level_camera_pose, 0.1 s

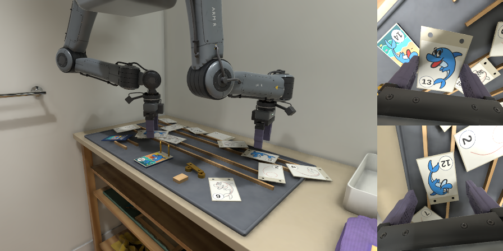R 284 292 804, 0 100 0, -56 0 -83, 94. L -142 282 873, 0 100 0, 4 0 100, 79. Base. Camera 372, 0 28 96, 100 -1 0
R571573451500600500444500417094 L464570468500600500504500600079 B500500500

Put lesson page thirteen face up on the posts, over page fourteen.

L467570468500600500530500596071
